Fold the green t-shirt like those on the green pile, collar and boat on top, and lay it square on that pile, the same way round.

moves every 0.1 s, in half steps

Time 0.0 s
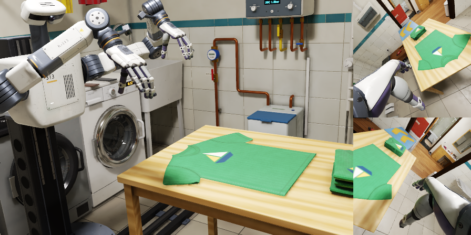C516 R468552514500600500583500445096t515488623i521606624m504606625r487607622l472604602e380542497 L496543631500600500417500555096t515512623i521394624m504394625r487393622l472396602e469540714

hold
B500505500
B500517500
B500533500
B500547501
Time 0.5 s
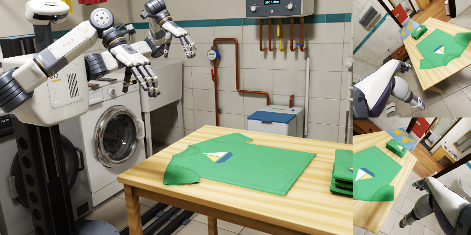C516 R472552520500600501583500445096t515488623i521606624m504606625r487607622l472604602e384542502 L500543638500600501417500555096t515512623i521394624m504394625r487393622l472396602e472540719

B500556501
B501559501
B501556500
B500546500
B500532500
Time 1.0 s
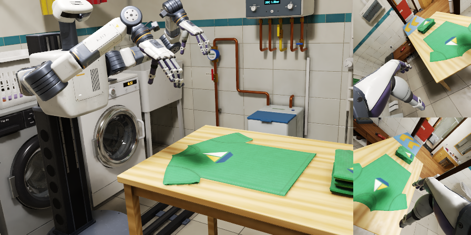C516 R489552545500600500583500445096t515488623i521606624m504606625r487607622l472604602e400542525 L517544662500600500417500555096t515512623i521394624m504394625r487393622l472396602e488540743

B500515500
hold
hold
hold
hold
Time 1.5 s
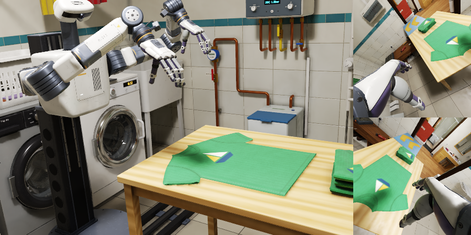C516 R489552545500600501583500445096t515488623i521606624m504606625r487607622l472604602e402542528 L517543663500600500417500555096t515512623i521394624m504394625r487393622l472396602e490540746

hold
hold
hold
hold
hold
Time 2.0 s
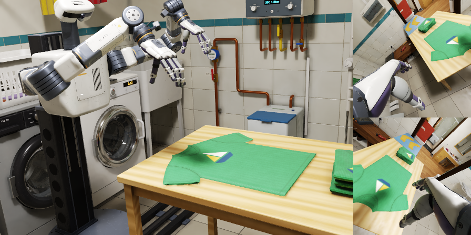C516 R489552545500600500583500445096t515488623i521606624m504606625r487607622l472604602e402542528 L517543663500600500417500555096t515512623i521394624m504394625r487393622l472396602e490540746

hold
R501502499500498500500t500509501i500491501m500491500r500491500l500493504 L502506490500502500500t500491501i500509501m500509500r500510500l500507504
R500506494t500512501i500488501m500488500r500488500l500491505 L504510478t500489501i500512501m500512500r500512500l500509505
R500512492500496500500t500514501i500487500m500488500r500489500l501491504 L509520462500504500500t500486501i500513500m500512500r500512500l501509504
R501518489500494500500t500512500i500489500m500488500r500488500l501490504 L512526451500506500500t500488500i500511500m500512500r500512500l501510504
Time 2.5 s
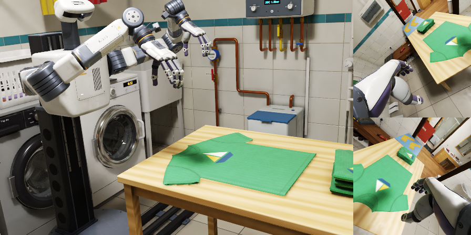C516 R490553545500600500585500447075t515502625i521591625m504593625r488594622l472594607e401543528 L518546658500600500418500557076t515499625i521409625m504407625r488407622l472406607e491540744

R502522487500492500500t500512500i500488500m500488500r500488500l500492502 L514534441500510500500t500488500i500512500m500512500r500512500l500508502
R502526485500490500500t500512500i500488500m500488500r500488500l500485501 L514538436500510500500t500488500i500512500m500512500r500512500l500515501
R502532485500490500500t500511500i500490500m500488500r500489500 L514544433500510500500t500489500i500510500m500511500r500511500
R502534485500490500500t500508500i500497500m500498500r500494500l500495500 L516546431500510500500t500492500i500504500m500502500r500506500l500505500
R502538487500490500500t500501500i500497500m500496500r500496500l500499500 L516548434499510499500t500499500i500503500m500504500r500504500l500501500
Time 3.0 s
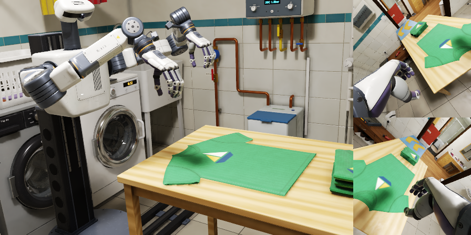C516 R490561541500600500589500454045t515518625i521577625m504579625r488578622l473579609e398548526 L522556642500600501423499564045t515482625i521423625m504421625r488423622l472421609e497541734

R502538487500490500500t500502500i500497500 L516548437499510499500t500497500i500503500
R501542486500490500500t501515497i500490499m500493499l500499500 L515552440500510500500t501484497i500510499m500507499r500501500l500501500
R502542487500490500500t500507499i500497499m500498499 L515552440500510500500t500495499i500503499m500502499e517510463
R502546487500490500500t500497500i500503500m500501500 L515554440497510500500t500504500i500497500m500499500e514508465
R502548487500490500500 L515556443499510499500m500498501e514514465
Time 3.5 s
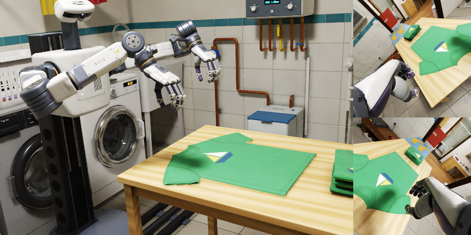C516 R491571538500600500592500462037t515522624i521574625m504575625r488576622l473578609e395554524 L526569626500600500429500570038t515479624i521426625m504425625r488424622l472422609e502544725

R501550489500490500500 L515558445500510500500
R501552489500488500500 L515560445500510500500
R501554489500488500500 L515560445499512499500
R501556489500490500500e482524495 L515560448499512499500
R502556490500490500500e479522495 L516562450500510500500
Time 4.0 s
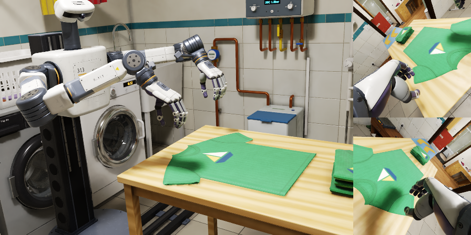C516 R491585535500600500596500471042t515519624i521575625m504576625r488576622l473578609e391561523 L530584613500600500436500577042t515482624i521425625m504425626r488424622l472422609e505549715

R500560492500490500500 L516566453500510500500
R501564489500490500500 L515568454499510499500
R502566490500490500500 L515568457499512499500
R500570492500488500500 L513572461499510501500
R500570494500488500500 L514570465500510500500
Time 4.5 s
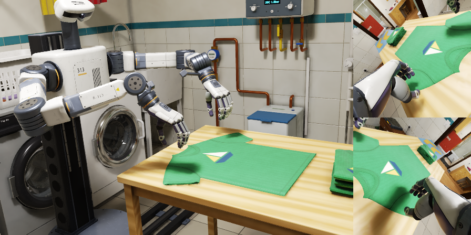C516 R491601533499600500598501480042t515519624i521575625m504576625r488576622l473578609e388568523 L533602602499600500443500582042t515482624i521425625m504425626r488424622l472422609e507557705

R500564494500490500500 L511564471500508500500
R500554494500494497500 L510552475499508499500e501516477
R500538497500496497500 L506536483e501510483
R499526499500496500500 L505522490499504499500
R500510500 L502510496
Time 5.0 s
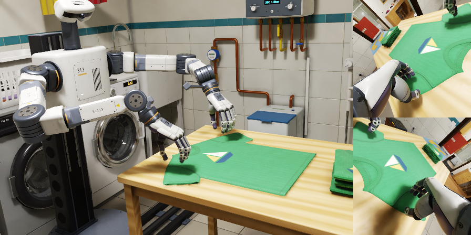C516 R491612532500600500599500485042t515519624i521575625m504576625r488576622l473578609e386574523 L535611597500600500448500585042t515482624i521425625m504425626r488424622l472422609e507562700

hold
hold
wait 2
R500502500 L500502500
R500506500 L500506500
R500510500 L499510499
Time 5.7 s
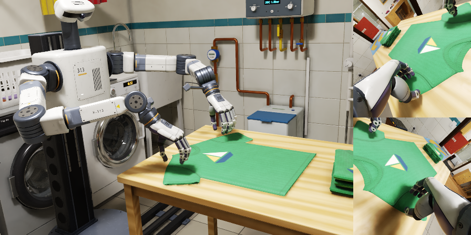C516 R491613532500600500599500485042t515519624i521575625m504576625r488576622l473578609e386574523 L535613597500600500448500585042t515482624i521425625m504425626r488424622l472422609e507562700

R501512499 L500512497
R501512499 L501512499
R501514499 L501512499
R501514501 L500512500
R501512501 L500512500
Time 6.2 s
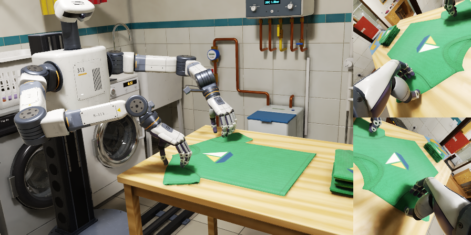C516 R491616532500600500599500485042t515519624i521575625m504576625r488576622l473578609e386576524 L535616597500600500448500585042t515482624i521425625m504425626r488424622l472422609e507564699

R501512499 L501512499
R501512499 L501512499
R503512500 L501514499
R501512501 L501514499
R501512501 L501512499501500501500
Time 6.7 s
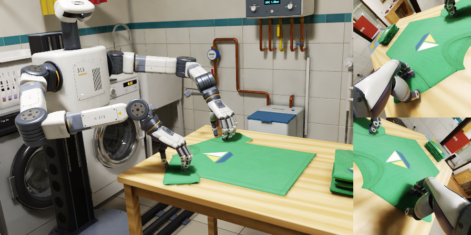C516 R492619532500600500599500485042t515519624i521575625m504576625r488576622l473578609e386577524 L536619597500600500448500585042t515482624i521425625m504425626r488424622l472422609e507565699

R500512500 L499510499
R501508499 L499508499
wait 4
R500504500 L500504500
R500506500 L500506500
hold
R500508500 L500508500
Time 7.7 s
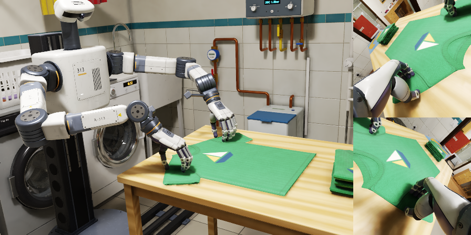C516 R492620532500600500599500485041t515519624i521575625m504575625r488576622l473578609e386578524 L535620596500600500448500585042t515482624i521425625m504425625r488424622l472422609e507566698

Ri500500501
Rm500501501
hold
R501510499 L501510499
hold
R500510500501500501500
Li501500501m500499500
Ri501502499
hold
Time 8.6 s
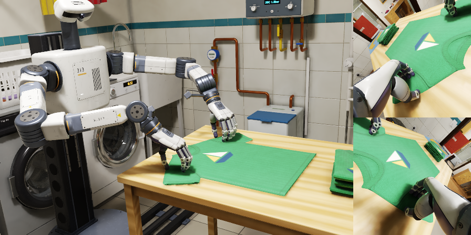C516 R492620532501600500599499485041t515519624i521575625m504575625r488576622l473578609e386578524 L536620596500600499448501585042t515482624i521426626m504425625r488424622l472422609e507566698

Rt500504500i500495500m500495500r500495500l500495500 Lt500495500i500506500m500504500r500505500l500505500
Ri500496500 L500510500
Rt500504500i500496500m500495500r500495500l500495500 Li500507499m500504500r500505500l500505500
R499510499t500503500i500495500m500495500r500495500l500495500 Lt500497500i500507499m500504500r500505500l500505500
Rt500503500m500495500r500495500l500495500 Lt500497500m500504500r500505500l500505500
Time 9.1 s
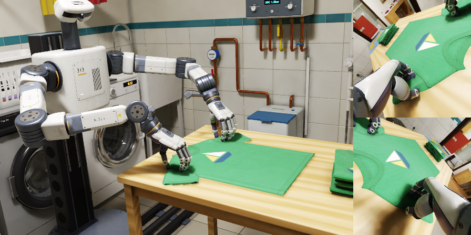C516 R492620532501600500599499485033t515523624i521571625m504570625r488570622l472571609e386578524 L536620596500600499448501585032t515477624i521431625m504430625r488431622l472429609e507566698

Rt500504500i500496500m500495500r500495500l500495500 Lt500497500m500504500r500505500l500505500
Ri500495500m500495500r500495500l500495500 Lt500496500i500504500m500504500r500505500l500505500
Rt500504500i500495500m500495500r500495500l500495500 Lm500504500r500505500l500505500
Rt500504500i500495500m500495500r500494500l500495500 Lt500496500i500504500m500504500r500505500l500505500
Rt500504500i500495500m500495500r500494500l500495500 Lt500496500i500504500m500504500r500505500l500505500
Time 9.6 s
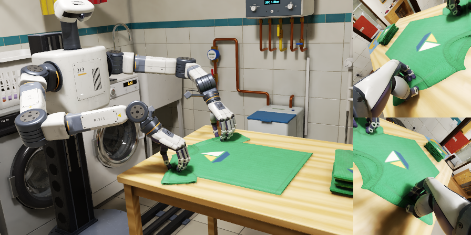C516 R492620532501600500599499485020t515528624i521564625m504562625r488560622l472562609e386578524 L535620596500600499448501585021t515472624i521436625m504436625r488440622l472438609e507566698

Rt500504500i500495500m500495500r500494500l500495500 Lt500496500i500504500m500504500r500505500l500505500
Rt500504500i500495500m500495500r500494500l500495500 Lt500496500i500504500m500504500r500505500l500505500
Rt500505500i500494500m500495500r500494500l500495500 Lt499496500i500505500m500504500r500505500l500505500
Rt500505500i500494500m500495500r500494500l500495500 Lt499496500i500505500m500504500r500506500l501505500
Rt500505500i500494500m500495500r500494500l500495500 Lt500495500i500505500m500504500r500506500l501506500
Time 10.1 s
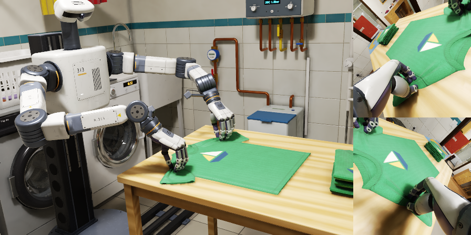C516 R492620532501600500599499485007t515534624i521557626m504556626r487551622l472554609e386578524 L535620596500600499448501585010t515466624i521442626m504442625r488448622l472446609e507566698

R499510499t500505500i500493500m500494500r500495499l501494500 Lt500495500i500506500m500504500r500506500l500505500
Rt500505500i500493499m500494500 Lt500495500i500506500m500505500l500505500
Rt500506500i500492498m500494499 Lt500494500i500503499m500505500
Rm500499499 Lt500494500i500501499m500505500
R500510497t501516495i499490497m500495498 Lt500492500m500505500
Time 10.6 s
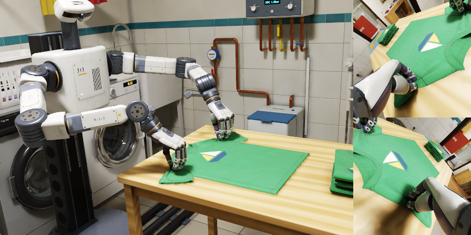C516 R492620532501600500599499485002t515536626i522552626m504552626r487547621l473549609e386578524 L535620596500600499448501585001t515462626i522444626m504447626r488453622l472451609e507566698

Rt503529488i497483493m501490496 Lt500494499m500506499
Rt505540479i496477489m501486494 Lt501486495i499508498m500504498
Rt505541479m501487493 Lt503472487i498516494m501508495
L503510503t505460479i498522491m501511494
Ri495478489m503489494 Lt505460479i498521490m501512494
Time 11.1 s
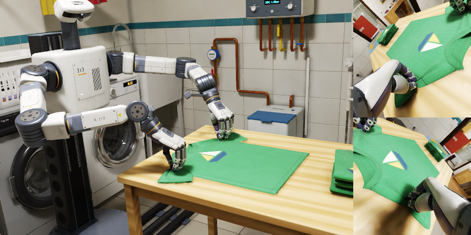C516 R492620532501600500599499485000t514538625i522550626m502549625r487547621l473549609e386578524 L535620596500600500448500585000t514460625i520446626m504447626r488453622l472452609e507566698

Rt506540479m503488494 Li499521490
R500510497
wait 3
L503512500
hold
L501510501
R501510499
hold
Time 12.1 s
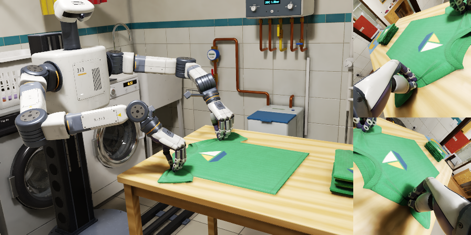C516 R492620532501600500599499485000t514538625i522550626m504549626r487547621l473549609e386578524 L535620596500600500448500585000t515460625i521446626m506447626r488453622l472452609e507566698

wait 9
R500500500500502500500 L501502501500498500500
R499490499499504501500 L501492501500496500500
R497474500500506503500 L500476503501494501500
R496458504501506501500 L496458504501492501500
R491446508500508500500 L491444508501490499500
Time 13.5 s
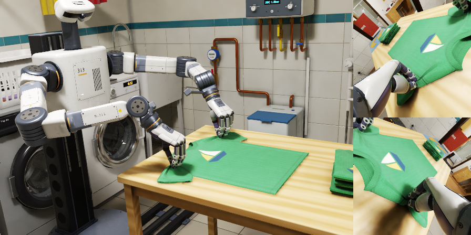C516 R492616532499600500598501482000t514539625i522550626m504550627r487547621l473549609e386576524 L535616597499600500445499584000t515460625i521446626m506447626r488453622l472452609e507565699

R488440508500512500500 L487438509501488499500
R485440511500514500500 L484440512500486500500
R482442513500514500500 L481440512500486500500
R478442515500514500500 L478442515500486500500e501468516
R475444517500512500500 L475444517500488500500
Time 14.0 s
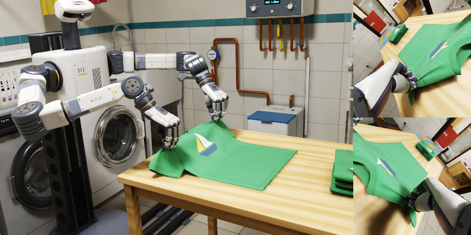C516 R488601535500600500596500471000t514539625i522550626m504550627r487547621l473549609e385571522 L531601600500600500436500577000t515460625i521446626m506447626r488453622l472452609e507558701

R472444520500512500500 L471446521500488500500
R471450524499512501500 L469450520500488500500
R474456521499512501500e495474494 L471458519501490501500
R477466519501510501500 L475466517501492501500
R484476512501506501500 L482476513500494500500
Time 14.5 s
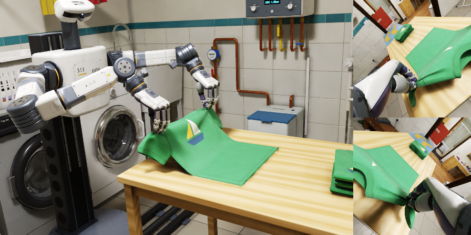C516 R481590540500600499592500462000t514539625i522550626m504550627r487547621l473549609e384565521 L524590604500600500429500571000t515460625i521446626m506447626r488453622l472452609e507552705

R490486509 L488486508500496500500
R496494504 L494494503
hold
hold
hold
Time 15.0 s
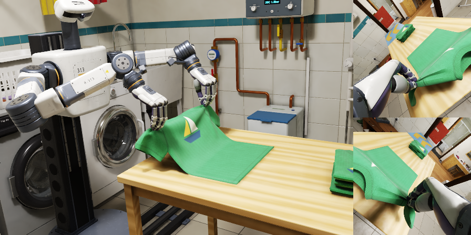C516 R479587541499600500592500460000t514539625i522550626m504550627r487547621l473549609e384564521 L522587606500600500428500569000t515460625i521446626m506447626r488453622l472452609e507551705

L500500500
hold
hold
hold
R500500500500502500500
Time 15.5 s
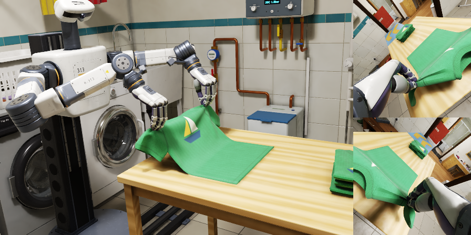C516 R479587541499600500592501460000t514539625i522550626m504550627r487547621l473549609e384564521 L522587606500600500428500569000t515460625i521446626m506447626r488453622l472452609e507551705

hold
hold
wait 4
R499498501 L499498501500498500500
R496492504 L496492504
R490482507500502500500 L490482507500498500500
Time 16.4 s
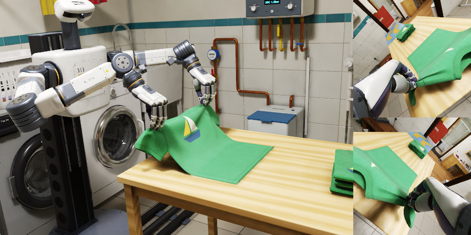C516 R479586542499600500591501459000t514539625i522550626m504550627r487547621l473549609e384564521 L522586606500600500427500568000t515460625i521446626m506447626r488453622l472452609e507551705

R484470512500504500500 L484470512500496500500
R478460517500506500500 L478460517500494500500
R471450521500508500500 L474450521500492500500
R468444524500508500500 L471444524501492499500e495464510
R466444525500508500500 L466442525501492499500
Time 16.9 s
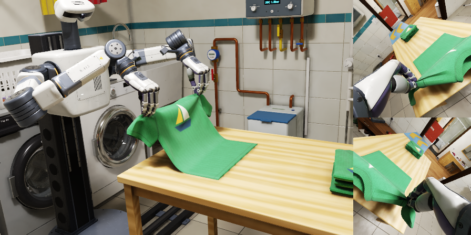C516 R473575547500600500589500454000t514539625i522550626m504550627r487547621l473549609e384560520 L516575611500600500423500564000t515460625i521446626m506447626r488453622l472452609e507546707

R466442525500508500500 L465442527500492500500
R466442525500508500500 L465442527501492501500
R466444525500508500500e503464500 L466444525501490501500e497480500
R465444527500508500500e500454500 L465442527500490500500e493466504
R465444527500508500500e493440501 L465444527500492500500
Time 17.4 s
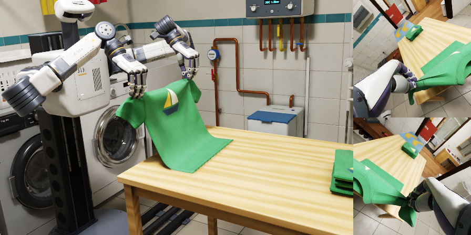C516 R464561553501600500585499448000t514539625i522550626m504550627r487547621l473549609e384551520 L507561617500600500418500558000t515460625i521446626m506447626r488453622l472452609e505539709

R465444527501508501500e486428502 L463444528500492500500
R463444528501508501500e480422505 L463446528501492501500
R465444527500508500500e477422507 L465444527501492501500
R465444527500508500500e475424512 L465444527500494500500
R463444528500508500500e472424514 L465444527500494500500
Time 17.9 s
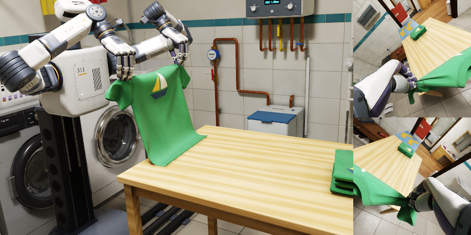C516 R455547560500600500581500442000t514539625i522550626m504550627r487547621l473549609e379533521 L498547624500600500415500553000t515460625i521446626m506447626r488453622l472452609e503530711

R463444528500506500500e471426519 L463444528500494500500e480448513
R463444528500506500500e468426521 L463444528501494501500e469432523
R463446528501506501500e468432524 L463446528500494500500e468436524
R463446528501506501500e472438526 L463446528500494500500e466442523
R463446528500506500500e470440527 L465446530500492500500e462440524
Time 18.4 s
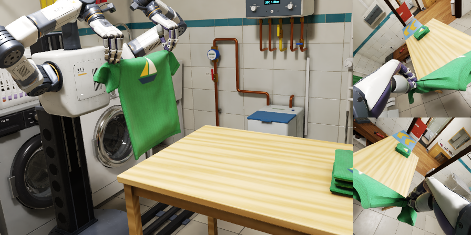C516 R446533567500600500578500438000t514539625i522550626m504550627r487547621l473549609e371515527 L488533631500600500412500548000t515460625i521446626m506447626r488453622l472452609e496516715

R460452531500510500500e463438531 L460450531501490501500e455438528
R458462531500510500500e457440533 L458462531500490500500e455444528
R465500524500508500500e462462524 L463500525501492499500e471472524
R477540516500506500500e474492505 L478542517500494500500e492500518
R488568508501504501500e489512491 L488570508501496501500
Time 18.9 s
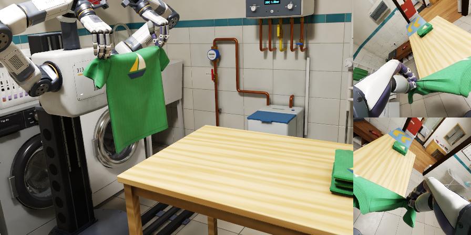C516 R437532574501600500574499432000t514539625i522550626m504550627r487547621l473549609e363505532 L480532638500600500409500542000t515460625i521446626m506447626r488453622l472452609e488506722

R496574504501504501500 L496574504
R494572503 L496572504500498500500
R493570504500502500500 L496570504500496500500
R497570503500502500500 L497570503
R501572499 L501570499
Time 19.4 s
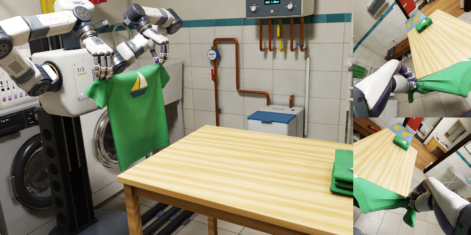C516 R436551574500600500572500431000t514539625i522550626m504550627r487547621l473549609e363510529 L479550638500600500408500540000t515460625i521446626m506447626r488453622l472452609e492512723

R506572495500502500500e510520491 L507570496500498500500
R509570495500502500500e512518492 L509570495
R510568493 L510570493500498500500
R513568491500502500500 L513570491500498500500e515522489
R518568487 L519568488e513520488
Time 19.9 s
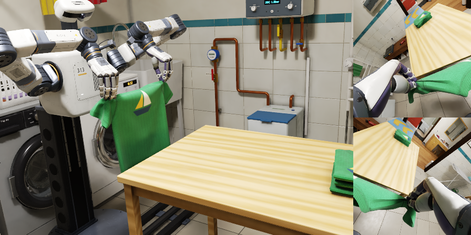C516 R439568573500600500571500430000t514539625i522550626m504550627r487547621l473549609e367515526 L482568637500600500408500538000t515460625i521446626m506447626r488453622l472452609e496519721

R520566487500502500500e529534487 L520564487500498500500
R519558488500502500500e527536488 L519556488500498500500
R517546489500502500500 L517546489
R513530491 L515532492500498500500
R509518495 L509520495
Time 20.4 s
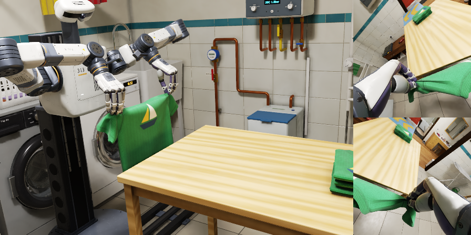C516 R443580570500600500570500429000t514539625i522550626m504550627r487547621l473549609e372523524 L486580634500600501407499537000t515460625i521446626m506447626r488453622l472452609e499524718

R503510497 L503510497
hold
hold
hold
hold
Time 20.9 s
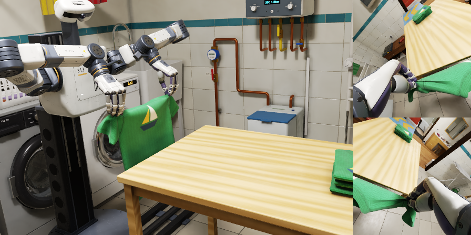C516 R444581570500600500570500429000t514539625i522550626m504550627r487547621l473549609e373523523 L486581634500600501407499537000t515460625i521446626m506447626r488453622l472452609e499525718

hold
hold
hold
hold
hold
